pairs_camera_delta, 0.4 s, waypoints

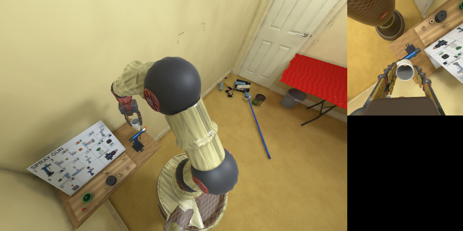R -245 43 796, -1 60 80, -97 20 -16, 50. Base. Camera 955, 0 -60 -80

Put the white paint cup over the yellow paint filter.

position x=+0 y=+7 z=+8 grip=-10 | base forward=+0 left=+0 turn_left=+0.0
